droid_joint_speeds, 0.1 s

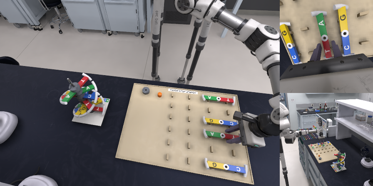R joints -65 79 84 74 84 90 83, 781 221 35, 0 -31 -95, -100 2 -1, 34. Torso joints 676. Base. Camera 1009 -79 668, -52 -14 -84, -17 98 -6

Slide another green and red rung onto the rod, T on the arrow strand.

[0.00, 0.01, -0.01, 0.00, -0.01, 0.01, 0.00, 0.89, 0.000, 0.000, 0.000, 0.00]
